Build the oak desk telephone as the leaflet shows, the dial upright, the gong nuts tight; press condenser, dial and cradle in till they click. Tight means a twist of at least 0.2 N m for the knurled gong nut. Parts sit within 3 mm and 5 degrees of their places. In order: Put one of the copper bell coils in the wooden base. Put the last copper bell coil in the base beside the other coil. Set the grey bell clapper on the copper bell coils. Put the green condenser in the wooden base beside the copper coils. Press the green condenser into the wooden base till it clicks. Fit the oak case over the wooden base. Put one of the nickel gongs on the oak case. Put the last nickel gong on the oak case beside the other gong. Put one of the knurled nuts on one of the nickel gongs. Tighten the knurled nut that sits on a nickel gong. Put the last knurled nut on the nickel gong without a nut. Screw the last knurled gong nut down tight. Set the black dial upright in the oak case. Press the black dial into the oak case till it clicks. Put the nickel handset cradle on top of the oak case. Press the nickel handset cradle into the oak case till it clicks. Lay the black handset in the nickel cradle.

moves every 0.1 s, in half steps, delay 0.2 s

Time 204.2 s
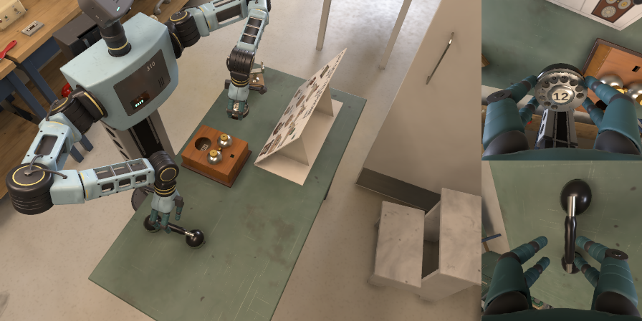C558 R431749350487594468535534587040t519472631i519528631m481528631r481473631e372670340 L483737450489599503479500402066t519540631i519458631m481458631r481539631e505681523

L382490412499528502500e503472344
L387508418499528502500e491482349
L407538434498522501500
L432560455498516501500
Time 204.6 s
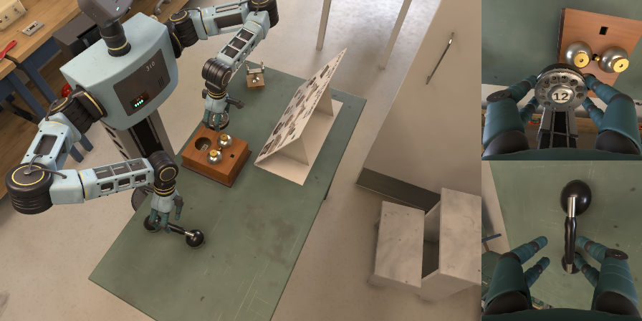C558 R431749350487594468535534587040t519472631i519528631m481528631r481473631e372670340 L466733435489599505464501407066t519540631i519458631m481458631r481539631e509676499

L461564476
R499498504 L482554490
L492534498
hold
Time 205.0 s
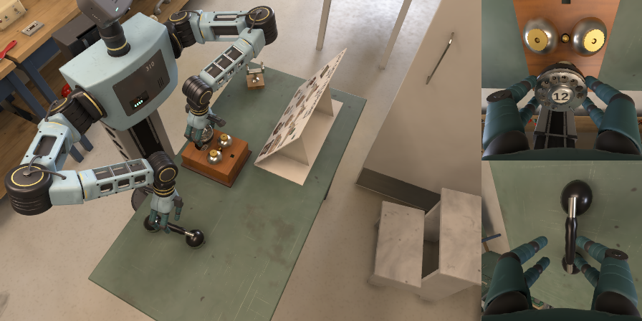C558 R431749350487594468535534587040t519472631i519528631m481528631r481473631e372670340 L453741426490599506454501411066t519540631i519458631m481458631r481539631e507678481

hold
hold
hold
hold
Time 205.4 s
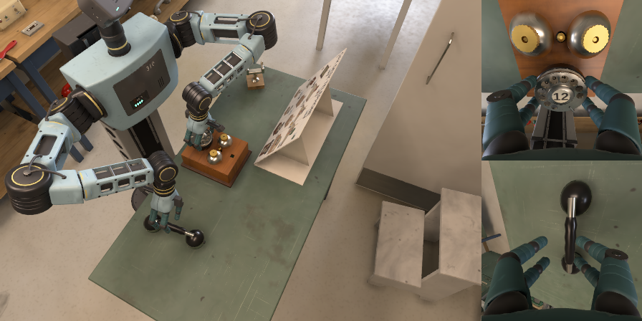C558 R431749350487594468535534587040t519472631i519528631m481528631r481473631e372670340 L453745425490599506454500411066t519540631i519458631m481458631r481539631e507679480

hold
L501500504
hold
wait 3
L501506502499502502500
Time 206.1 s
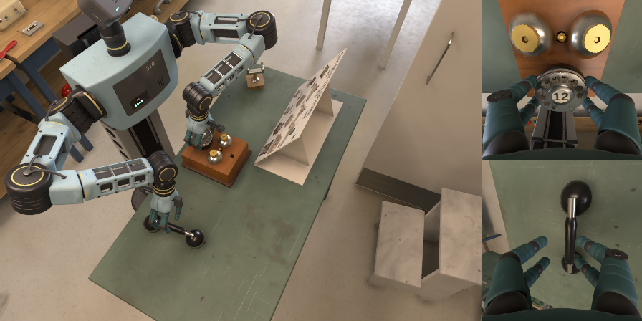C558 R431749350487594468535534587040t519472631i519528631m481528631r481473631e372670340 L453745426489599505454500411066t519540631i519458631m481458631r481539631e507680481

L504514501501502504500
L504520501
L504522501501502502500
L501520502
L499518502
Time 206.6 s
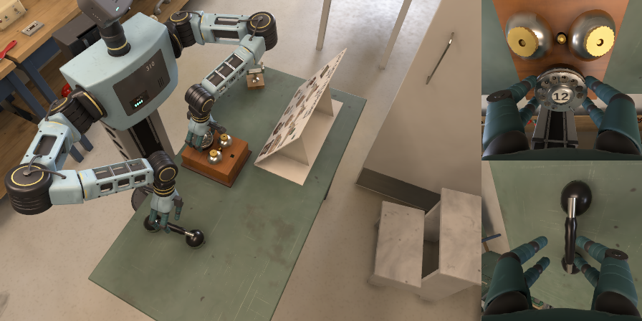C558 R431749350487594468535534587040t519472631i519528631m481528631r481473631e372670340 L454747425488599506453500412066t519540631i519458631m481458631r481539631e507681481

hold
Li501526496m501526496r501477497
Li501526496m501526496r501478497
Li501526496m501526496r501477497
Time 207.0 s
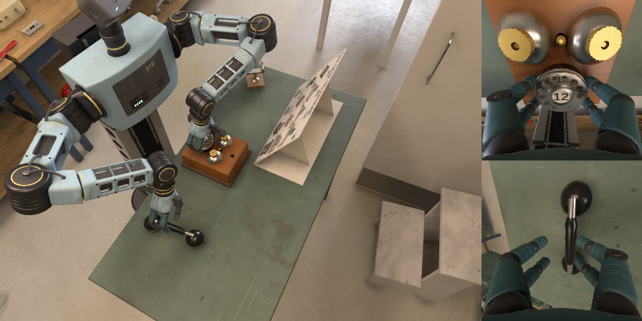C558 R431749350487594468535534587040t519472631i519528631m481528631r481473631e372670340 L454750425487599506452500412066t519540631i519458631m481459631r481539631e508683481

Li501526496m501526496r501477497
Li501526496m501526496r501477497
Li501526496m501526496r501477497
Li501526496m501526496r501477497
L499504502t500491499i501513499m501513499r501488499
Lt500499500i500499500m500499500r500499500
Lt500502500i500498500m500498500r500502500
Lt500504500i500496500m500496500r500504500
L501496504t500509500i500493500m500493500r500509500
R499498502 L501484504t500509500i500493500m500492500r500510500
L500460506t500505500i500497500m500496500r500506500
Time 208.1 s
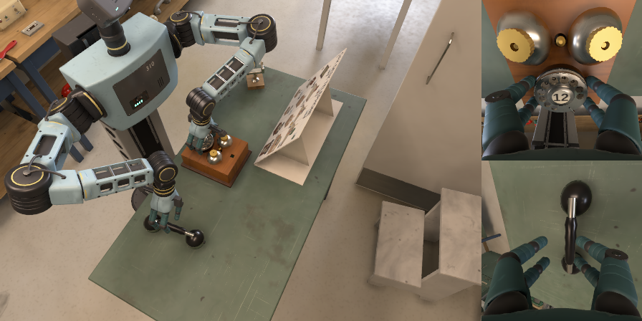C558 R431749350487594468535534587040t519472631i519528631m481528631r481473631e372670340 L454750425487599506452500412072t519543631i519455631m481456631r481542631e507683481

L500436508499500502500t500501500m500499500r500502500
L501428523502500507500i500501500m500501500
L506438548509500513500i500501500
L510466566511500518500
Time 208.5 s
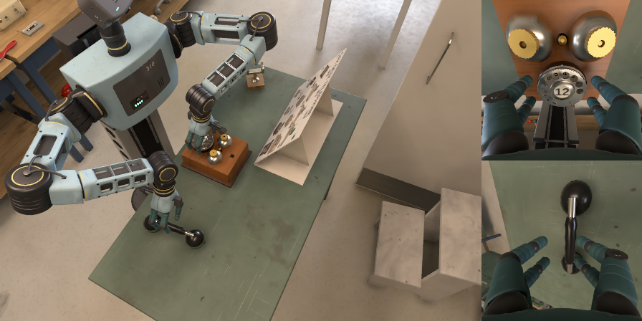C558 R431749350487594468535534587040t519472631i519528631m481528631r481473631e372670340 L454744426487599506452499412084t519550631i519450631m481450631r481550631e508680483

L511500568511500518500
L508522557510500516500
L504532537e505516533
L501534519
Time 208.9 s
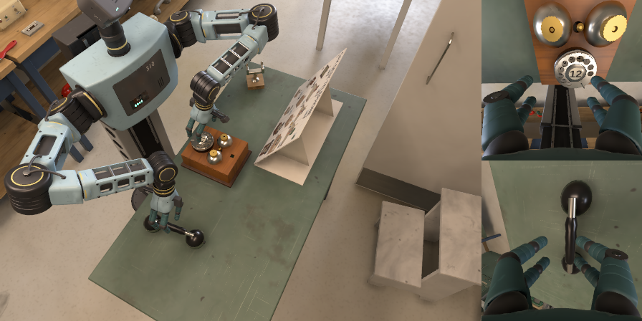C558 R431749350487594468535534587040t519472631i519528631m481528631r481473631e372670340 L455738434480597510453499412083t519550631i519450631m481450631r481550631e509680491

L500534508
L499534504
L499534502
L499538504t500499501
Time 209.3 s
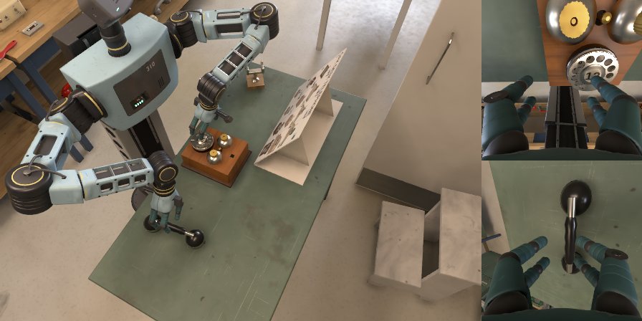C558 R431749350487594468535534587040t519472631i519528631m481528631r481473631e372670340 L456744438476596513453500412083t519550631i519450631m481450631r481550631e510683495

L498538501
L498536501
L499498498504500499500t501496502i500502500m500502500r500498500
L499496496506500500500t502495503
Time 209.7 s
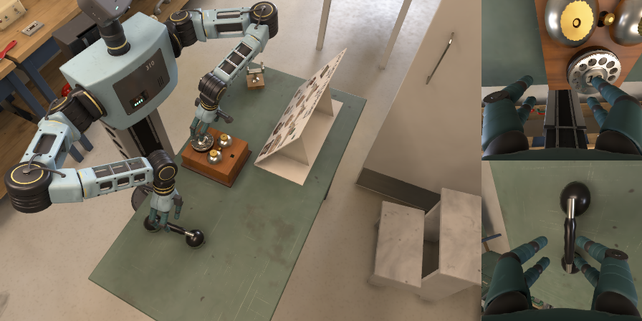C558 R431748351487594468535534587040t519472631i519528631m481528631r481473631e372670340 L456746438475597508453495412085t518551629i519450631m481450631r481550631e510684498

L499496496t502494503i500501500r500499500
hold
Lt502497501
L499500502
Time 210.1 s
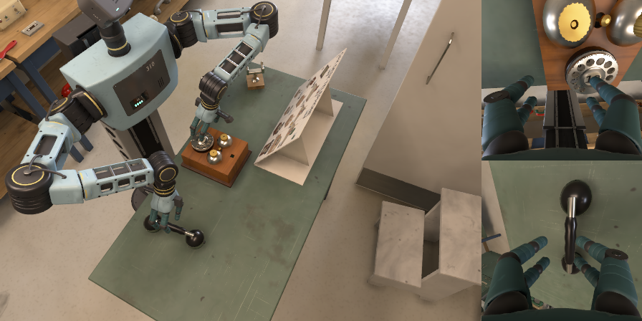C558 R431749350487594468535534587040t519472631i519528631m481528631r481473631e372671340 L456745438475596507452494412080t518548632i519452631m481452631r481548631e510684498

L499500502
L499498502t501497500
L499494504509498497500
L499486504514498496500
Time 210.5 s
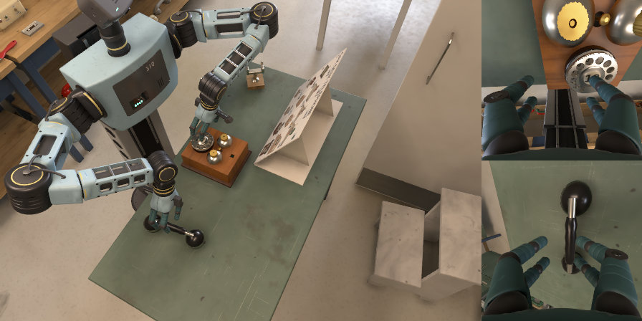C558 R431749350487594468535534587040t519472631i519528631m481528631r481473631e372670340 L456745438475596508452495412080t519548632i519452631m481452631r481548631e510684498

L499474504514500496500t501498499
L505462506t500501499
L530456519501508496500t499502499
L562458535496516493500t499503500
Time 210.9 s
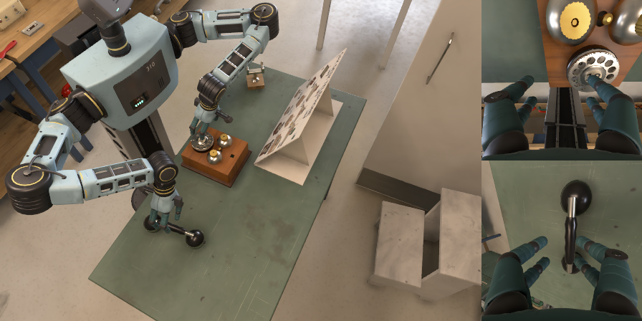C558 R431749350487594468535534587040t519472631i519528631m481528631r481473631e372670340 L456743438476596513453500412077t520545632i519452631m481452631r481548631e510683495

L593470553493524489500
L613484563491530487500e489500607
L624492568490532484500e481502620
L627496571490534484500
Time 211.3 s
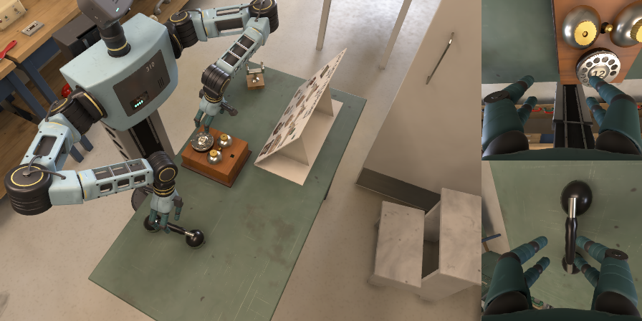C558 R431749350487594468535534587040t519472631i519528631m481528631r481473631e372670340 L463737442480597514447501415080t519548631i519452631m481452631r481548631e509680503

L629498572490534484500
L631498573488534484500
L631500573488536484500
L629500576486536485500
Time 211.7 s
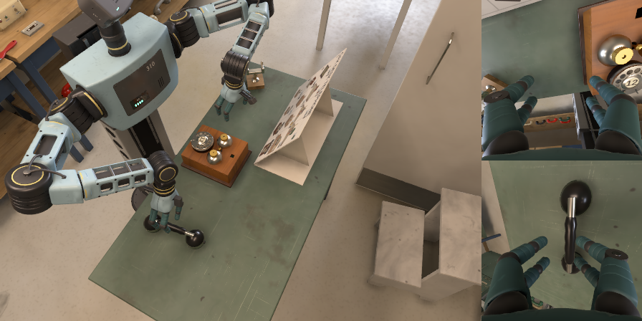C558 R431749350487594468535534587040t519472631i519528631m481528631r481473631e372670340 L483736453489599511433501425081t519548631i519452631m481452631r481548631e506682521

L620500588486538485500
L605498603484540485500
L574498622482544484500
L543498636479544485500e365542616
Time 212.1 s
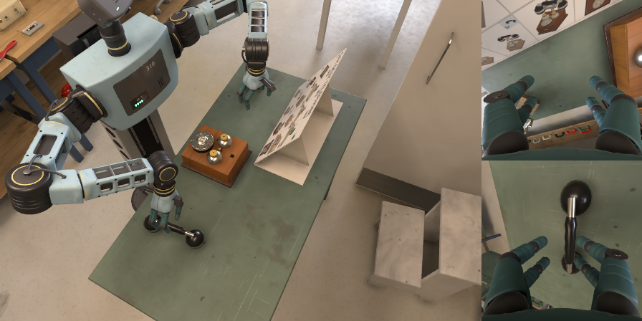C558 R431749350487594468535534587040t519472631i519528631m481528631r481473631e372670340 L506736466498600503419500442081t519548631i519452631m481452631r481548631e494687542

L504498645479544487500
L475498645480542490500
L454498641482540490500
L443500635483536493500e308554547
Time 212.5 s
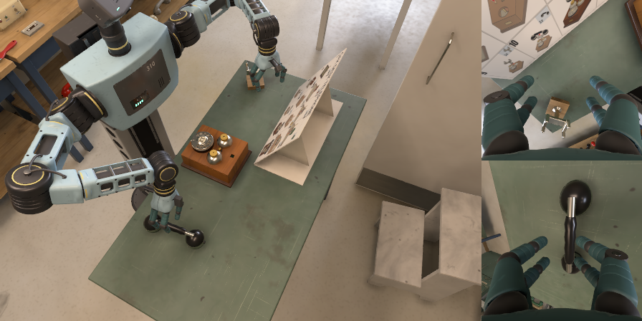C558 R431749350487594468535534587040t519472631i519528631m481528631r481473631e372670340 L513735484504600492409501460081t519548631i519452631m481452631r481548631e478691556

L442502623485532495500e326552523
L447508605487528496500
L463516575490520497500
L476524545496512499500
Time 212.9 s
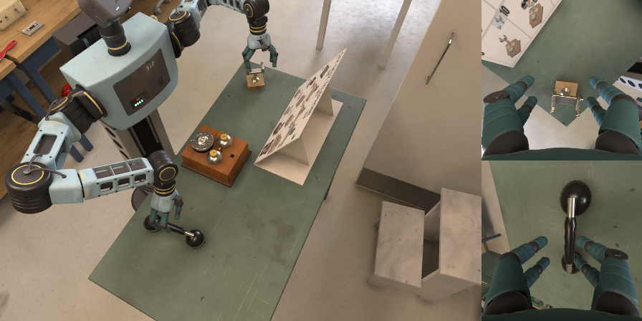C558 R431749350487594468535534587040t519472631i519528631m481528631r481473631e372670340 L506735505506598481402502479081t519548631i519452631m481452631r481548631e448700566

L487522521
hold
hold
hold
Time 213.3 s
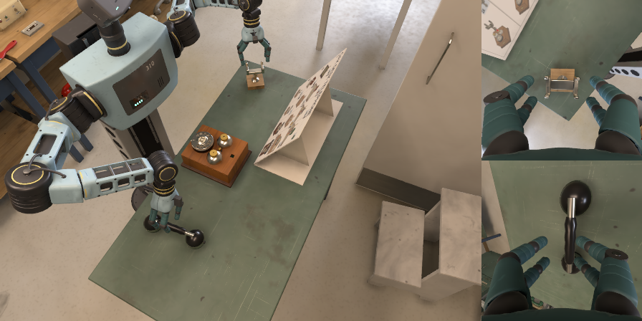C558 R431749350487594468535534587040t519472631i519528631m481528631r481473631e372670340 L501738514505597476401502488081t519548631i519452631m481452631r481548631e435703565

hold
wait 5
L498512501498502501500t500503500i500497500m500497500r500503500
L499526504497504503500
L499544504e494504498
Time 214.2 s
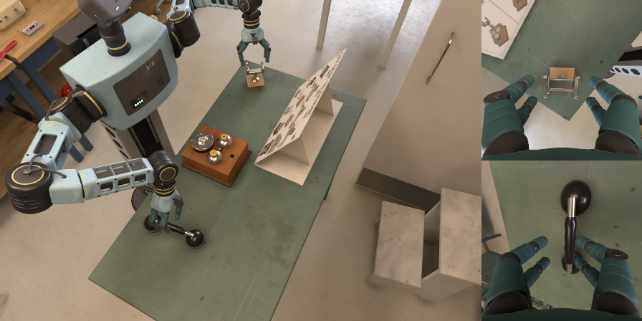C558 R431749350487594468535534587040t519472631i519528631m481528631r481473631e372670340 L501739515504597477401502488081t519548631i519452631m481452631r481548631e434703565

L499556502r500501500e492506498
L498554501e490506497
L498544501e492504498
L498528501
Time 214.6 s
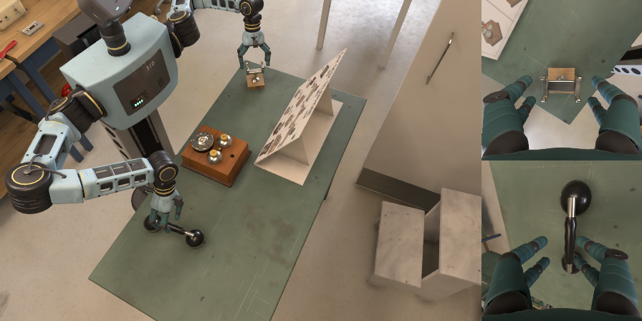C558 R431749350487594468535534587040t519472631i519528631m481528631r481473631e372670340 L501745515502597475401500490086t519551631i519449631m481449631r481551631e434704565

hold
hold
hold
hold
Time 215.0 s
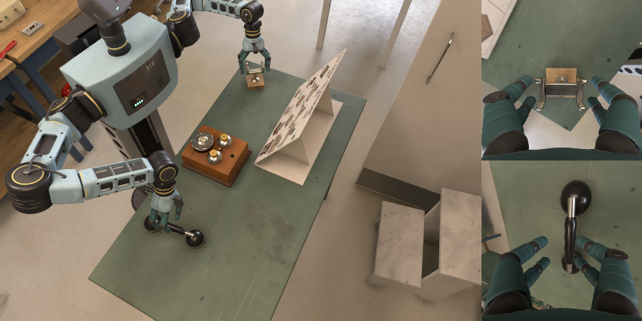C558 R431749350487594468535534587040t519472631i519528631m481528631r481473631e372670340 L501751515502597475401500490086t519551631i519449631m481449631r481551631e433704565

Lt500489500i500512500m500512500r500488500
hold
Lt500489500i500512500m500512500r500488500
Lt500494500m500501500
Li500509500m500509500r500491500
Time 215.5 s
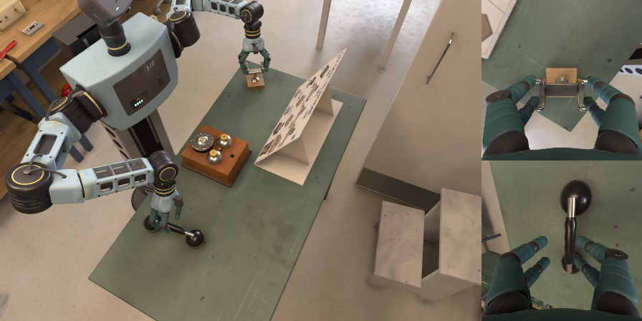C558 R431749350487594468535534587040t519472631i519528631m481528631r481473631e372670340 L501751515503597475401500490069t519543631i519457631m481457631r481543631e433704565

L498496499t500489499i500520498m500520498r500481498
L498484499t500484498i500528496m500529496r500473496
L498464499
L501434490500498500500t500484498m500527496e522496502
L507414475500496500500e543496504
L524420440500488500500e579486507
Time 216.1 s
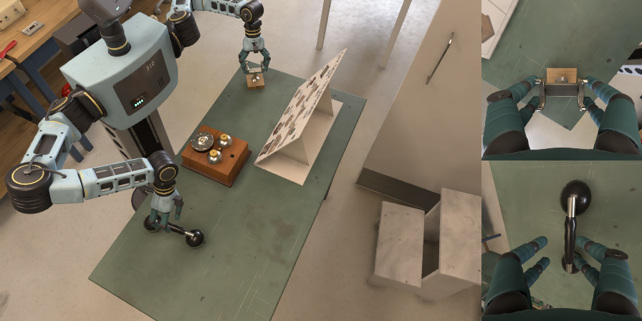C558 R431749350487594468535534587040t519472631i519528631m481528631r481473631e372670340 L501749515503597475401500490066t519541631i519459631m481459631r481541631e433704565

L540444408500480500500e614476503
L553468380499472502500e642468493
L557480367500470500500e655464478
L556484362498468499500
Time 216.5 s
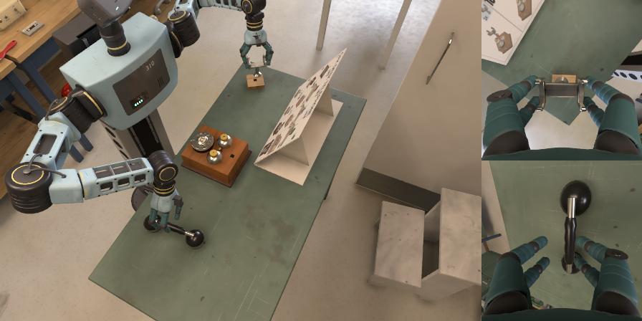C558 R431749350487594468535534587040t519472631i519528631m481528631r481473631e372670340 L505737508504597476401500484066t519541631i519458631m481459631r481541631e443702566

L553486359498468499500
L539486357498466499500
L521488354498464499500
L495488350499462498500
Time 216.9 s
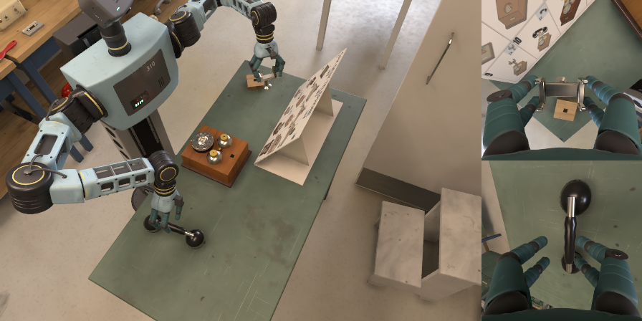C558 R431749350487594468534534587040t519472631i519528631m481528631r481473631e372670340 L514735487507597477405499468066t519541631i519458631m481459631r481541631e468696561

L473486352499460498500
L451484356499460498500
L435484361498460499500e593452380
L420486370498462499500
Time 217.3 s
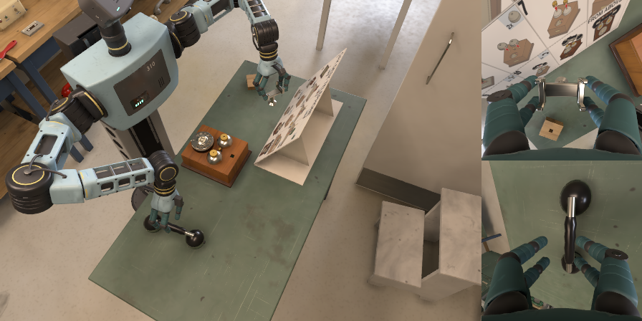C558 R431749350487594468535534587040t519472631i519528631m481528631r481473631e372670340 L516733461512597480415500447066t519541631i519458631m481459631r481541631e493687544

L410486375498462499500
L404488381498462499500
L400486382498462499500
L399488384498462499500e527454335
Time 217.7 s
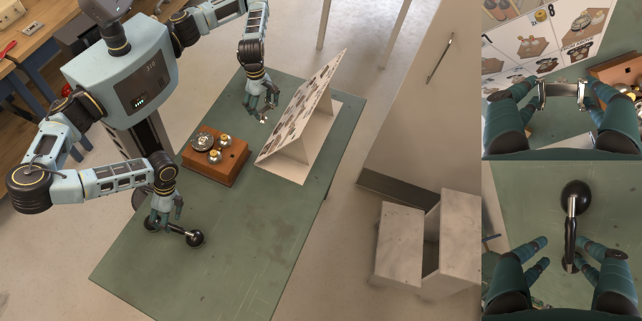C558 R431749350487594468535534587040t519472631i519528631m481528631r481473631e372670340 L506731443516597483426500432066t519541631i519458631m481459631r481541631e502681528

L400488387498464499500e509456331
L408492397498468499500e495464344
L418496411498472499500e486478364
L442508437498480501500e485490404
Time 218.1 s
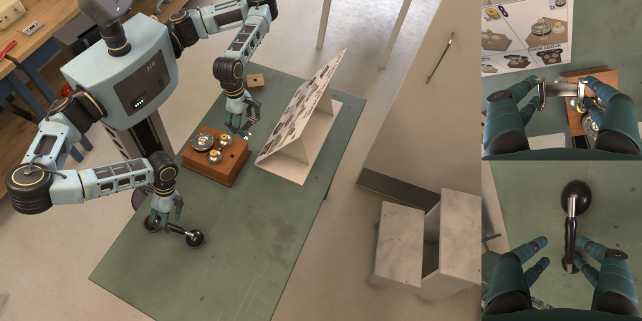C558 R431749350487594468535534587040t519472631i519528631m481528631r481473631e372670340 L489729422520597487444501417066t519541631i519458631m481459631r481541631e508672496

L463518462498488501500
L484518485
hold
L498504501
